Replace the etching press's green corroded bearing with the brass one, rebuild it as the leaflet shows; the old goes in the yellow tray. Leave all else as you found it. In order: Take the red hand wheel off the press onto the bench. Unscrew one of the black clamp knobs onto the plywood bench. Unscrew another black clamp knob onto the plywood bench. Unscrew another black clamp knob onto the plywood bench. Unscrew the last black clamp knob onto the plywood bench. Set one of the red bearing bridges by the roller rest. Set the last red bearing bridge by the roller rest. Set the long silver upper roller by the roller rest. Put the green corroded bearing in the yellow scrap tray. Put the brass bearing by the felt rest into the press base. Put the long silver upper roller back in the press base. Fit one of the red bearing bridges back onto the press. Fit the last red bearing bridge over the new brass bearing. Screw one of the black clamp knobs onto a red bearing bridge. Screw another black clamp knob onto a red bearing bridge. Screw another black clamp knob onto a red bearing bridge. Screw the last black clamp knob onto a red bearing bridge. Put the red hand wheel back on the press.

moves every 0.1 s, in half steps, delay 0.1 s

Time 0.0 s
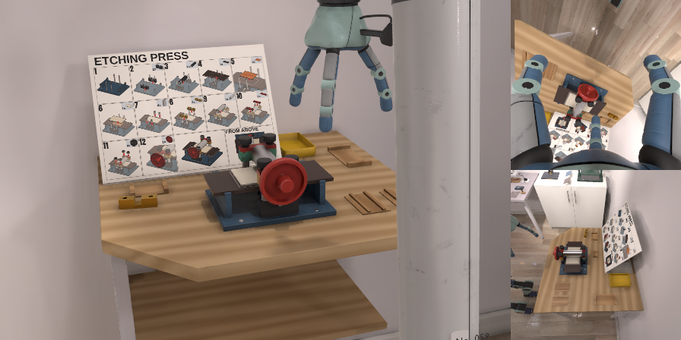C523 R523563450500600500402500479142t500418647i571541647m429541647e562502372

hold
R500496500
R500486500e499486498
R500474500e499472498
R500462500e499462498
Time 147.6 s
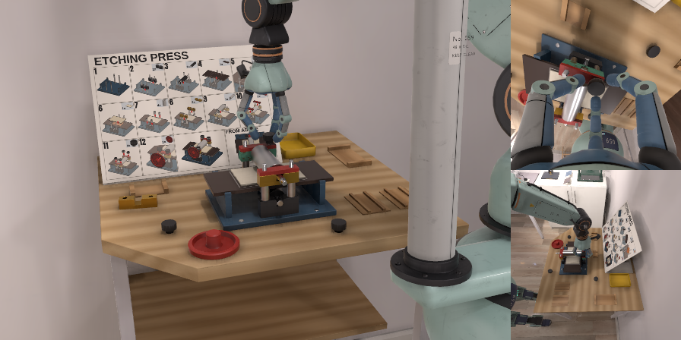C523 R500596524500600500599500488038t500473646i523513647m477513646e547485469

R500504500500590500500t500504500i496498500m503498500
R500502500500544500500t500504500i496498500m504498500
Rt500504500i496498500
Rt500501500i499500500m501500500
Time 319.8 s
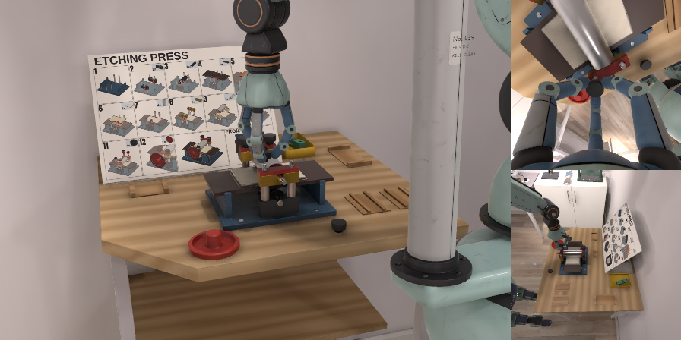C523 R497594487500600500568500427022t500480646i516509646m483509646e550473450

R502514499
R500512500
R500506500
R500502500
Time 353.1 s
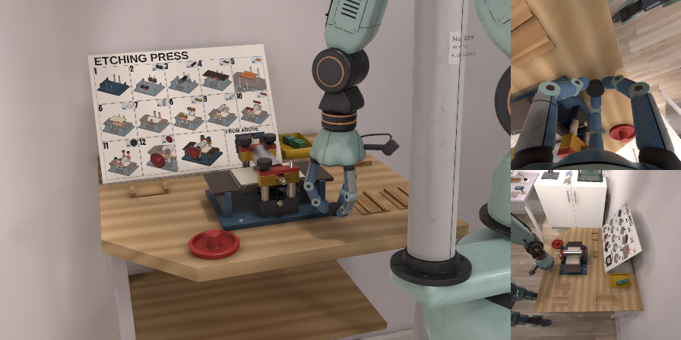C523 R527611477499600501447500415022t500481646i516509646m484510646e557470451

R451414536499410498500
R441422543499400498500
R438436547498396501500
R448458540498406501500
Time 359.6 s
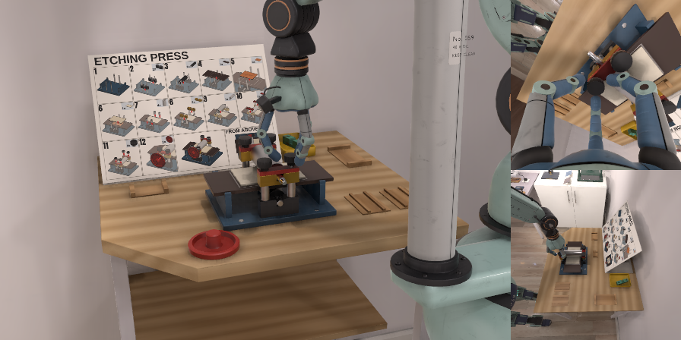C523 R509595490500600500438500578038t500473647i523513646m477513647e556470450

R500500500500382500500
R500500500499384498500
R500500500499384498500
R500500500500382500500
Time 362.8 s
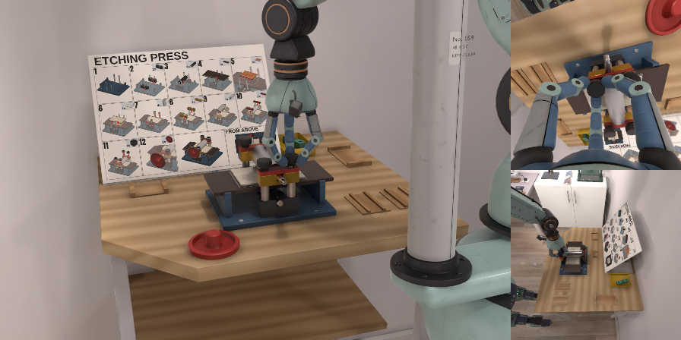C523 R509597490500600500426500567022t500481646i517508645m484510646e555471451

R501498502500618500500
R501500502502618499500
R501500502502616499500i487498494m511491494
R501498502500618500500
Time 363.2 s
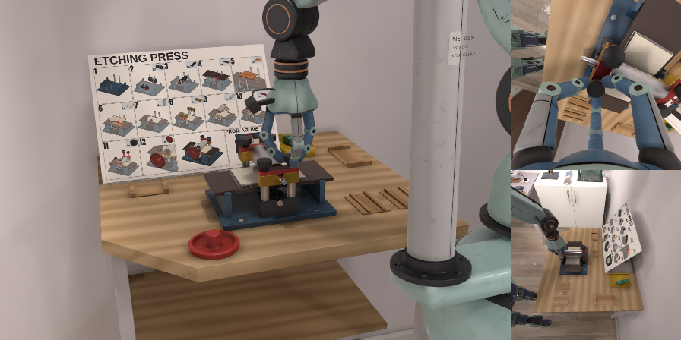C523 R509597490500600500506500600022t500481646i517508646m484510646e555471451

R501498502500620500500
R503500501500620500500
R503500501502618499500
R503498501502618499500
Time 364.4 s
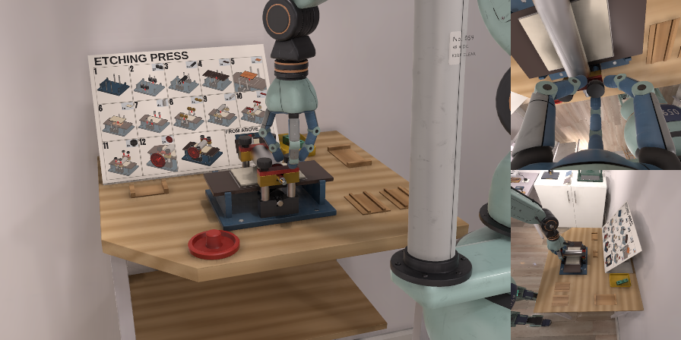C523 R509597490500600500588500453036t500474646i522513646m477513646e555471451

R500496500500450500500
R500492500500404500500
R500494500500386500500
R500498500500384500500
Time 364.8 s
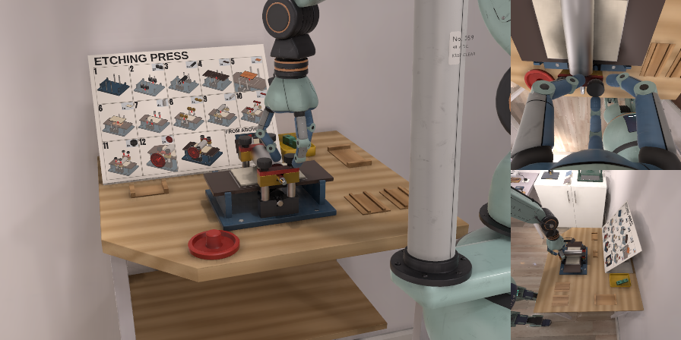C523 R509596490500600500599500511037t500473646i523513646m476513646e555470451

R500500500500384500500i501501500
R500500500498382501500
R500500500498384501500
R500500500500382500500
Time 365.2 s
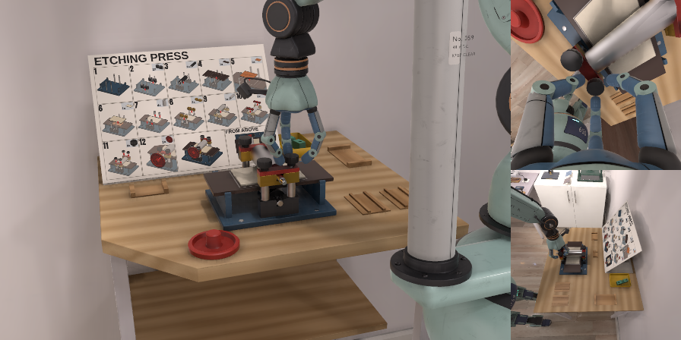C523 R509596490500600500563500578038t500473646i523514646m476513646e556470451

R500500500500382500500
R500500500500382500500
R500500500500382500500
R500500500499382498500
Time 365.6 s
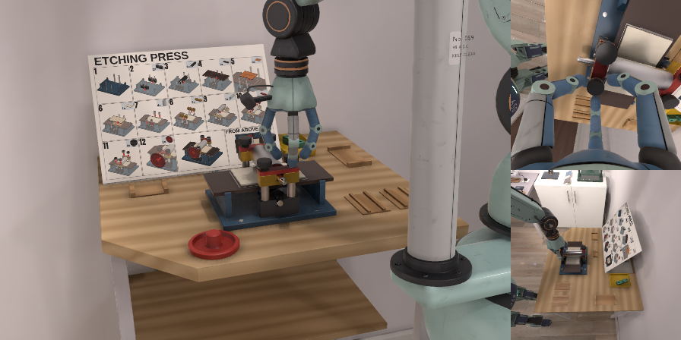C523 R509596490500600501467499594038t500473646i524514646m476513646e556470451

R500500500499382498500
R500500500498384501500
R500500500498384501500
R500500500500382500500
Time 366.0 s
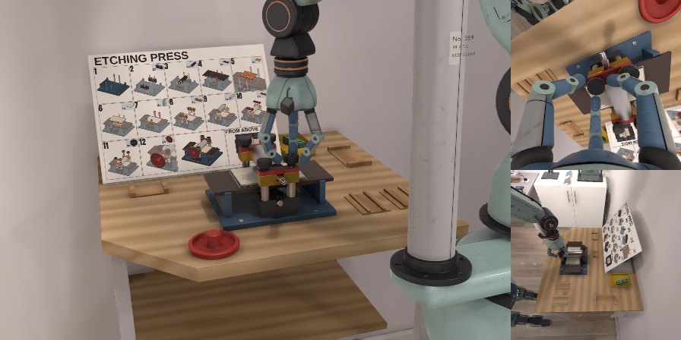C523 R509596490500600500406500533038t500473646i523514646m476513646e556470451

R500500500500382500500
R500500500500382500500
R500500500500382500500
R500500500500382500500
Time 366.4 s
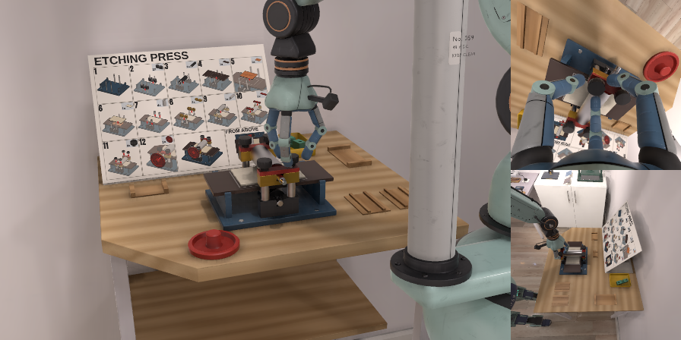C523 R509596490500600500410500456038t500473646i523514646m476513646e556470451

R500500500500384500500
R500500500500382500500
R500502500500382500500
R500504500500382500500t500504500i497498500m504498500
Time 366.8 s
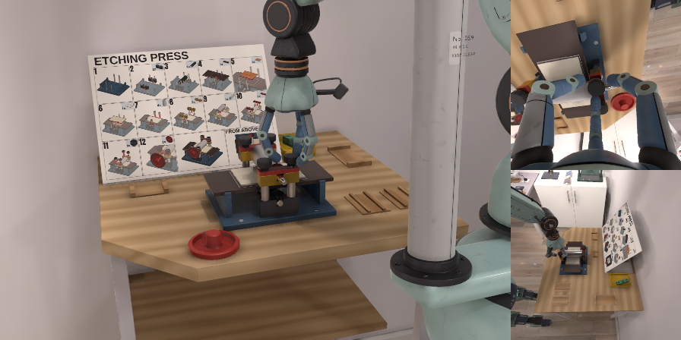C523 R509596490500600500478500402038t500473646i523514646m476513646e556470451

R500506500500382500500
R500504500500392500500t500504500i497498500m504498500
R500502500500432500500t500504500i496498500m504498500
R500500500500476500500t500504500m504498500
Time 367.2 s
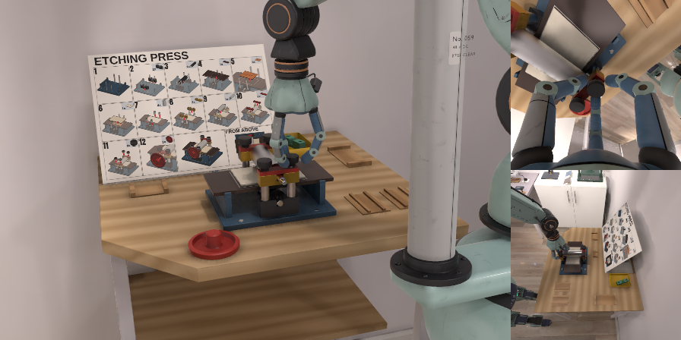C523 R509597490500600500557500418030t500477646i521512646m480511646e555471451

R500500500i496498500m503499500
Rt500501499i498499499m504498498
R500500500500510500500t500503499i496497498m506497497
R500500500500550500500t500503498i496497497m507497496
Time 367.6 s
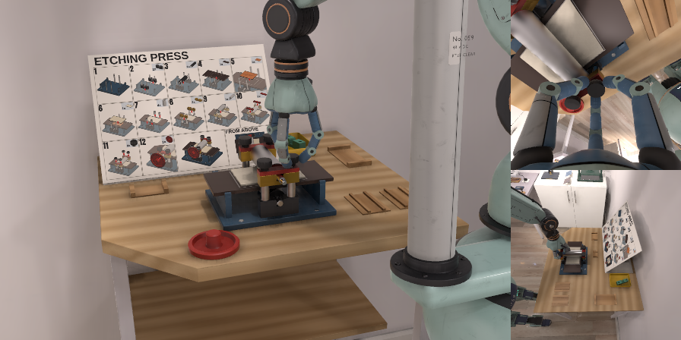C523 R509597490500600500558500419025t500480646i517510646m482510646e555471451

R501500502500594500500t500505498i495497497m507496496
R501500502500614500500t500506497i493498497m508494496
R500500500500616500500i492497497m508493496
R500500500500618500500t500507497i490496496m510492495
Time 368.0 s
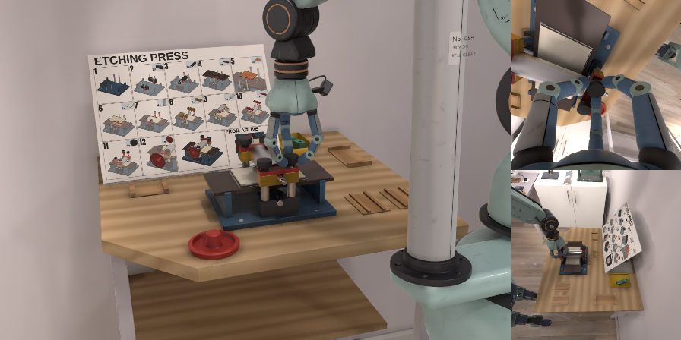C523 R509597490500600500494500400023t500481645i517509645m483510646e555471451

R500500500500618500500t500508497i489495495m511492494
R500500500499618498500
R500498500499618498500
R500500500502618499500
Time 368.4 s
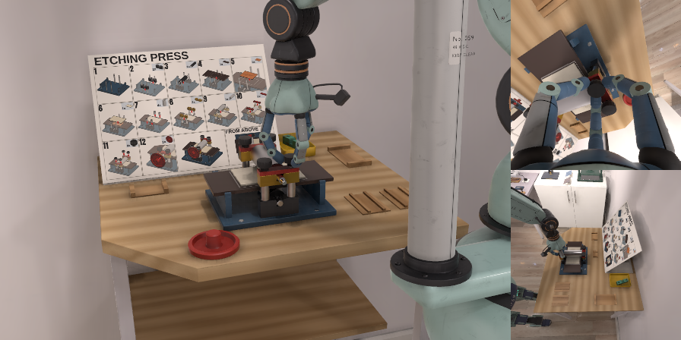C523 R509597490500600500412500452022t500481645i517509645m484510645e555471451

R500500500502618499500m510492495
R500498500500618500500
R500500500500618500500
R500500500500618500500
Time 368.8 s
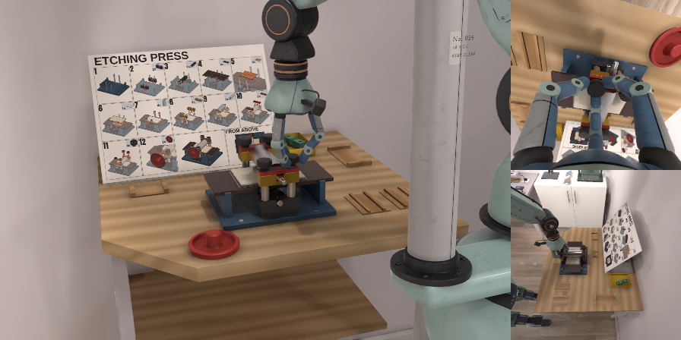C523 R509597490500600500404500528022t500481646i517509645m484509646e555471451

R500500500500618500500
R501500502502618499500
R501500502502618499500
R500500500501618502500
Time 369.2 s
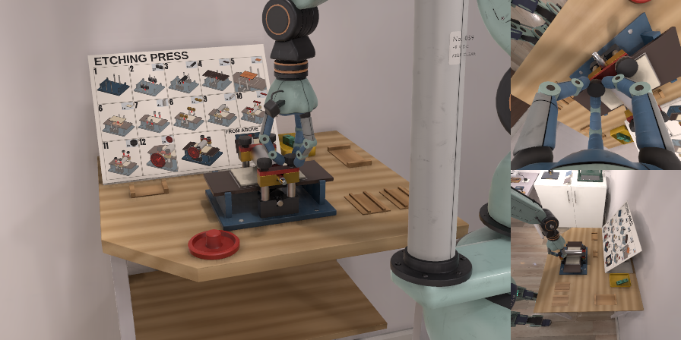C523 R509597490501600500463500593022t500481646i517509645m484509646e555471451

R500500500501618502500
R501500502502618499500
R499500503502618499500
R498500501500618500500t500509496i489497495
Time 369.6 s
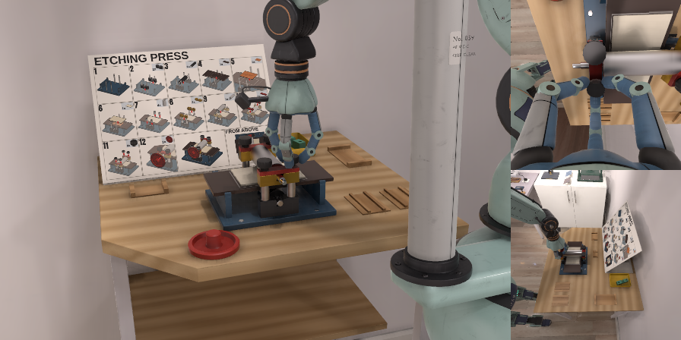C523 R509597490500600500549500587022t500480646i517509645m483508646e555471451

R501500502500618500500
R501500502502616499500
R500500500502618499500t500507497i493497497m508496496
R501500502500618500500t500502499i498499499m503499499
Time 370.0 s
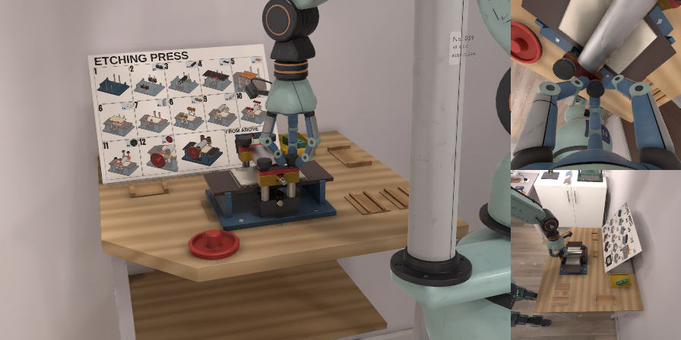C523 R509597490500600500600500504022t500481646i516510645m483508646e555471451

R501500502500608500500t500499500i501500500m499500500
R500500500502568499500t500497500i503501500m498501500
R500500500502524499500t500495500i504502500m497502500
R500500500500504500500
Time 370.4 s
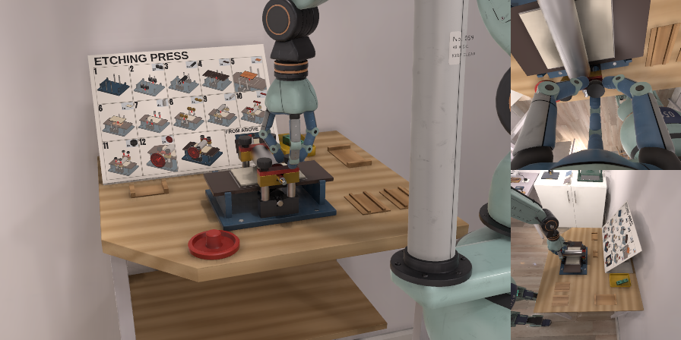C523 R509597490500600500588500453028t500477646i519510645m480510646e555471451

Rm497502500
Ri502502501m498502500
R500500500500492500500t500499501i502502501m498502500
R500496500500450500500t500498501
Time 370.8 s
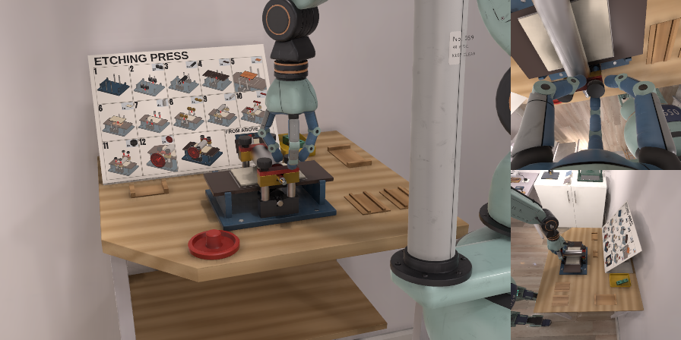C523 R509597490500600500589500455034t500475646i521512646m477512646e555471451

R500492500500404500500
R500494500500386500500i501500500
R500498500500384500500
R500500500498382501500m500501500
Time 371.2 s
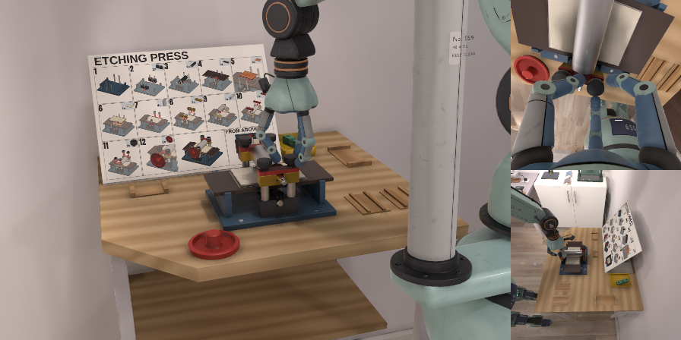C523 R509596490500600501598500521037t500473647i522513646m477513646e555470451

R500500500498380501500
R500500500500384500500
R500500500500384500500
R500500500500382500500
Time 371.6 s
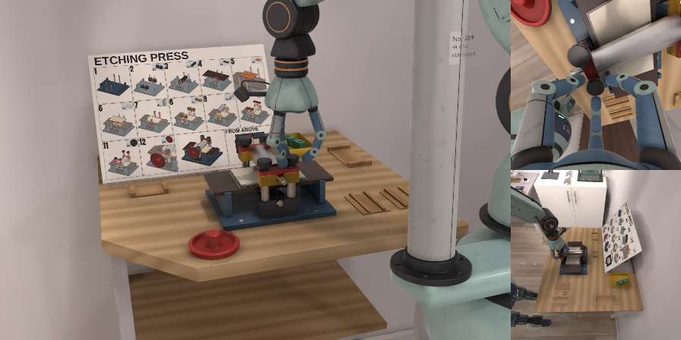C523 R509596490500600500533500594037t500473647i523513646m477514646e555470451

R501500502500382500500
R500500500499382498500
R500500500499382498500
R500500500498384501500
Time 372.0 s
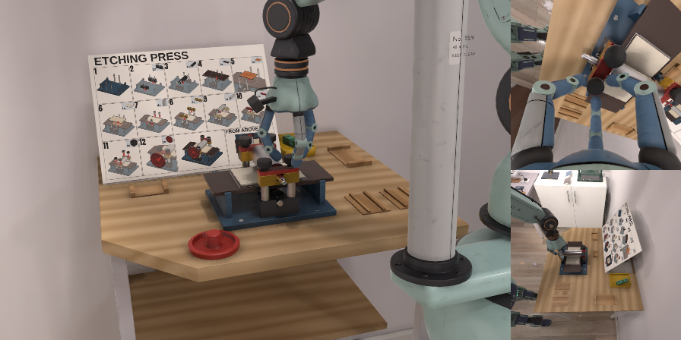C523 R509596490500600501447500585037t500473647i523513646m477514646e555470451

R500500500498382501500
R500500500500382500500i502500501
R500500500500380500500
R500500500500382500500
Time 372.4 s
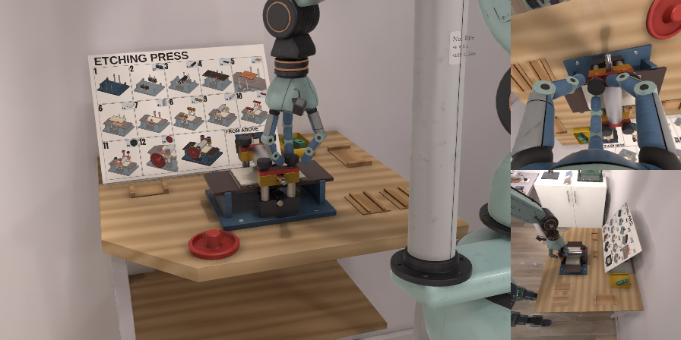C523 R509596490500600500403500522038t500473647i523513646m477514646e555470451

R500500500500382500500
R500500500499382498500
R500500500499382498500
R500500500500382500500
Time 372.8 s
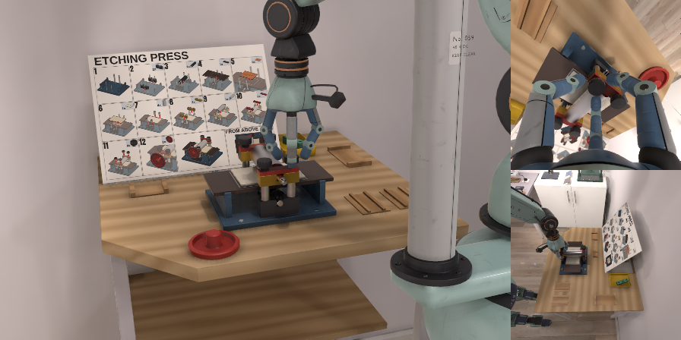C523 R509596490500600500422500437038t500473647i524513647m477514646e555471451

R500500500500384500500
R500502500498382501500
R499504498498382501500t500505500i495498500m504499501
R500506500500384500500
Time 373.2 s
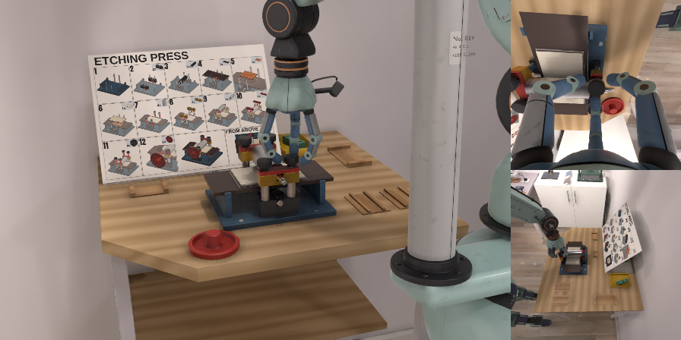C523 R509596490500600500512500401036t500474647i523513647m477513646e555471451

R500506500500390500500t500505500i495498500m504498500
R500502500500432500500t500501499i499499499m502499499
R500500500500476500500t500504499i494497498m506496498
Rt500508497i490494495m510494495
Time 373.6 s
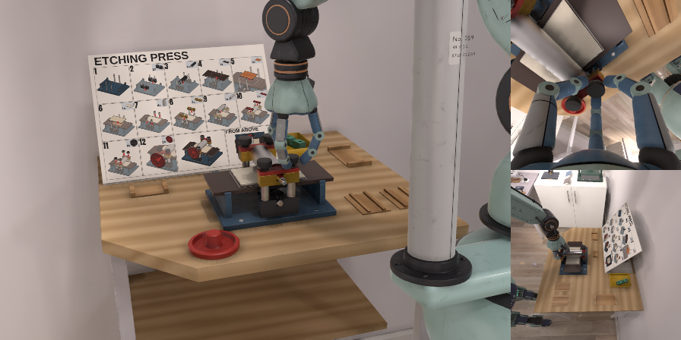C523 R509597490500600500560500420027t500479646i518511646m481511646e555471451

Rt500511496i486492494m514491493
R500500500500508500500
R500500500500550500500i488493494
R500500500500594500500
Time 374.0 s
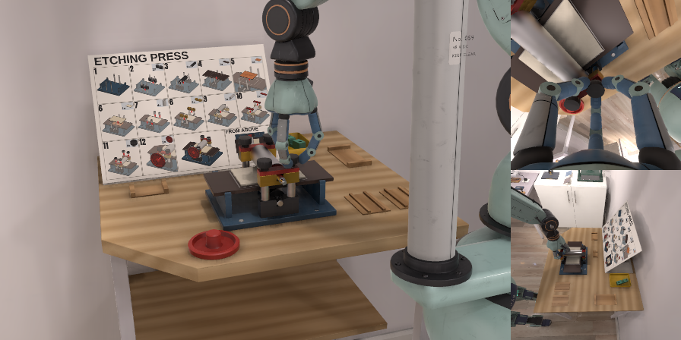C523 R509597490500600500554500416022t500481646i516509646m483510646e555471451

R501500502502614499500
R499500503502618499500
R498500501500618500500
R501500502500616500500
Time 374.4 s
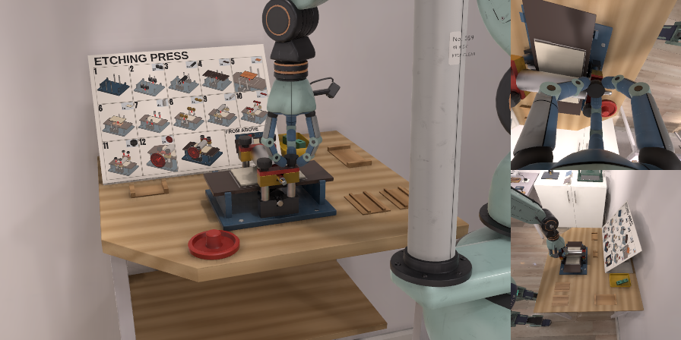C523 R509597490500600500461500408022t500481646i517509646m485511646e555471451

R501500502502618499500i487495494m510490494
R501500502502618499500
R501500502500618500500
R501500502500618500500
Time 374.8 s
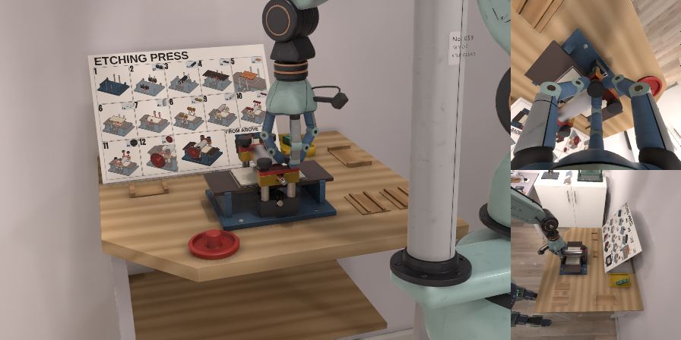C523 R509597490500600500404500473022t500482646i517509646m484511646e555471451

R501500502500618500500
R501500502500618500500
R501500502502618499500
R501500502502618499500
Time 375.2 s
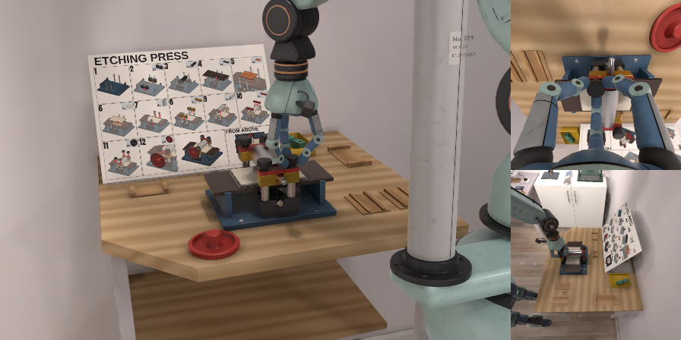C523 R509597490500600500419500558022t500481646i517509646m484510646e555471451

R501500502500618500500
R501502502500618500500i486497494m509490495
R500500500502620499500
R500500500502618499500
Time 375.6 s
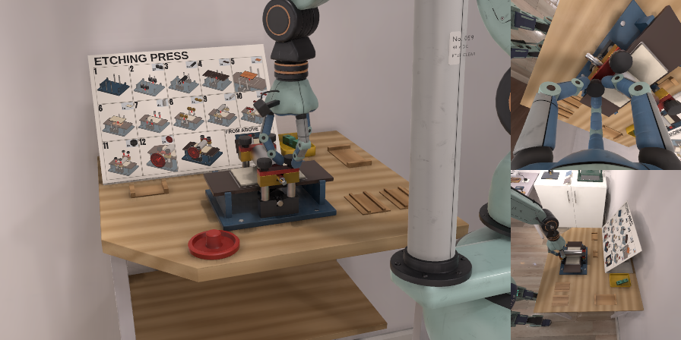C523 R509597490500600500496500600022t500481646i516509646m483509646e555471451

R501500502500618500500
R503500501500618500500
R502500499502616499500
R500500500502618499500i489494494m511493494
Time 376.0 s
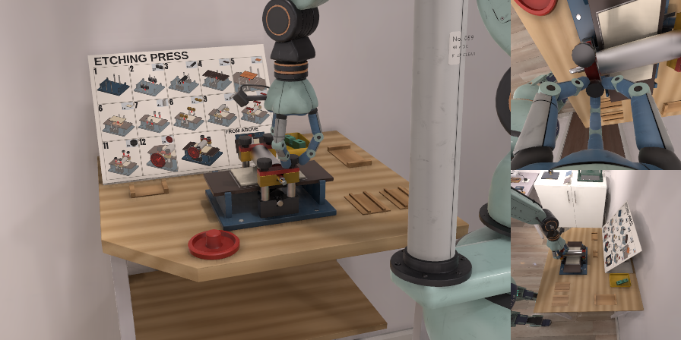C523 R509597490500600500575500566022t500481646i516510646m483509646e555471451

R500500500500618500500
R500500500500618500500t500507497i492495496m509495496
R500500500500616500500t500502499i497499499m503498499
R500500500502608499500t500499500i501501500m499500500
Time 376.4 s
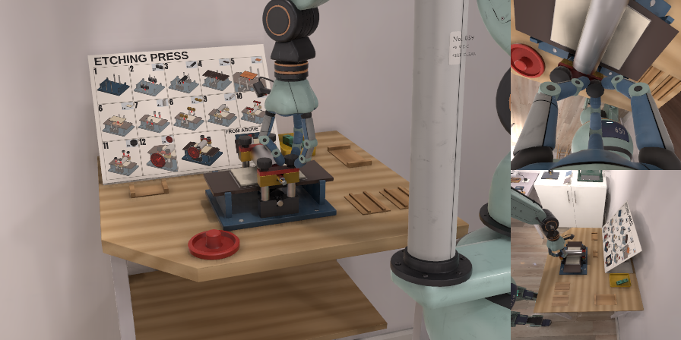C523 R509597490500600500598500482023t500481646i516510646m483510646e555471452

R500500500502568499500t500497500i502502500m497501500
R500500500500524500500t500495500i504503500m496501500
Rt500494500i505503500m495502500
Rt500493501
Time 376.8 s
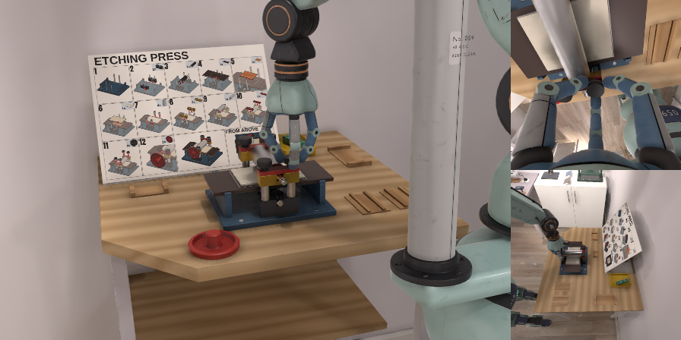C523 R510597490500600500588500453031t500476646i520512646m479511647e555471451

R500500500500492500500t500494501i503501501m498502500
R498498501500450500500t500495501
R498496501500404500500t500495501
R500496500500384500500t500499500i501500500
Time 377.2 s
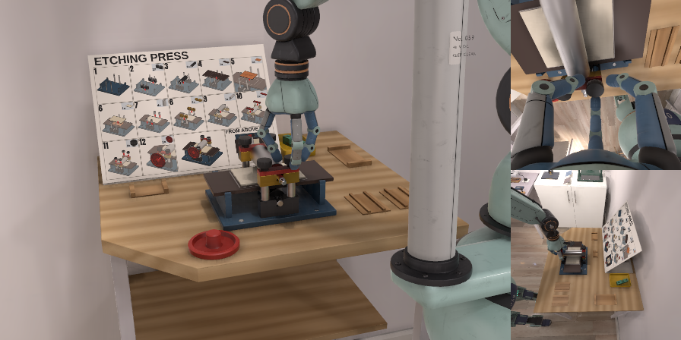C523 R509597490500600500597500478039t500471647i523513647m477513647e555471451

R502498499500382500500t500502500
R499500498500384500500t500503500
R497500499500382500500
R500500500497382499500t500501500
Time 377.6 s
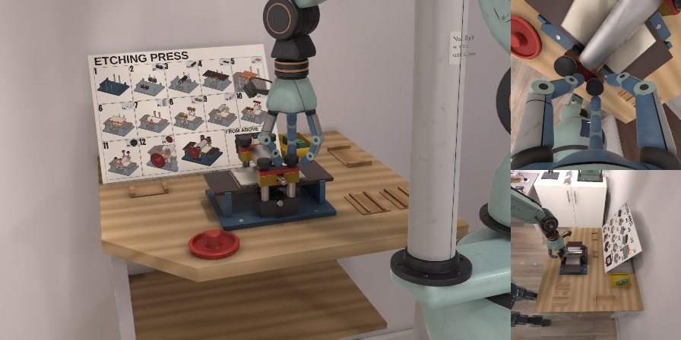C523 R509596490500600501578500562038t500473646i523513647m477513647e555471451

R501500502497382499500
R501500502500384500500
R500500500500384500500
R499500498498382501500
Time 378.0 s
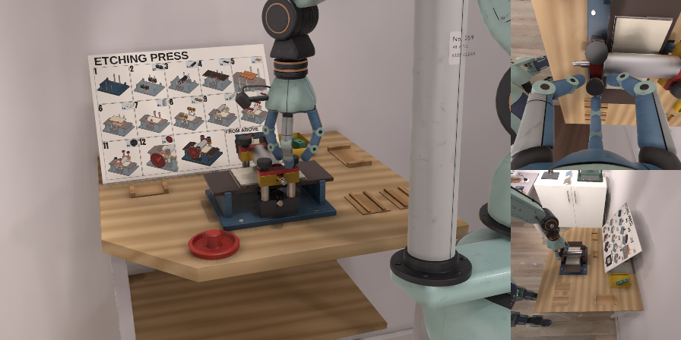C523 R509596490500600501500499600038t500473646i523513647m477513647e555471451

R500500500498382501500
R500500500500382500500
R500500500500384500500
R499500498499384498500
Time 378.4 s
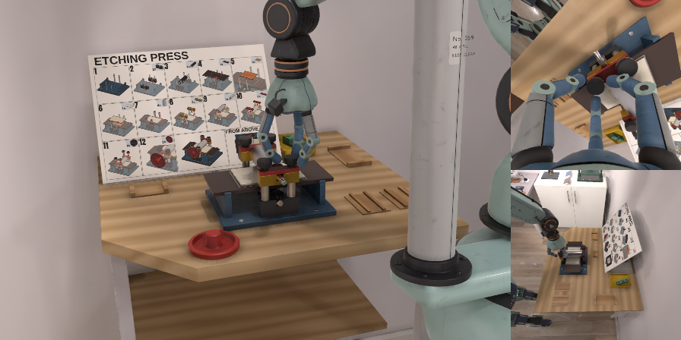C523 R509596490500600500422500562036t500473646i521514646m477513647e555471451

R500500500499382498500
R500500500500382500500
R500500500498382501500
R500500500500382500500
